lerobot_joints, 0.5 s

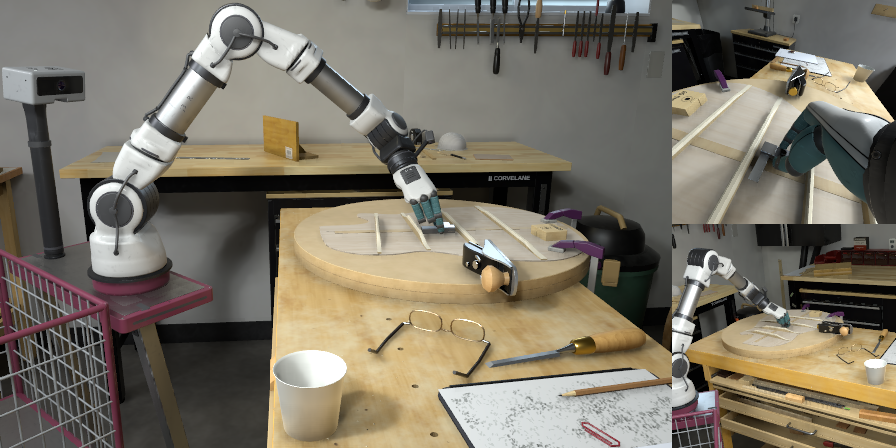R joints 48 31 10 99 117 -52 -34, 684 -619 55, 27 -29 -92, -72 -69 0, 5, tips 16 32 124, 15 61 126, 6 44 64, -10 42 58. Camera -362 -1226 394, 73 62 -27, 65 -76 0
{"j1.pos": 48.4, "j2.pos": 30.5, "j3.pos": 10.3, "j4.pos": 98.9, "j5.pos": 117.4, "j6.pos": -52.4, "j7.pos": -34.5, "grip.pos": 6, "thumb_x.pos": 16.1, "thumb_y.pos": 32.3, "thumb_z.pos": 124.5, "index_x.pos": 15.4, "index_y.pos": 61.0, "index_z.pos": 125.6, "middle_x.pos": 6.1, "middle_y.pos": 44.2, "middle_z.pos": 64.5, "ring_x.pos": -10.2, "ring_y.pos": 42.4, "ring_z.pos": 57.6}

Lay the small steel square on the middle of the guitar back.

{"j1.pos": 48.3, "j2.pos": 30.6, "j3.pos": 10.3, "j4.pos": 98.9, "j5.pos": 117.4, "j6.pos": -52.3, "j7.pos": -34.3, "grip.pos": 12, "thumb_x.pos": 16.1, "thumb_y.pos": 27.2, "thumb_z.pos": 124.5, "index_x.pos": 15.3, "index_y.pos": 66.0, "index_z.pos": 125.9, "middle_x.pos": 6.1, "middle_y.pos": 44.2, "middle_z.pos": 64.6, "ring_x.pos": -10.2, "ring_y.pos": 42.3, "ring_z.pos": 57.3}
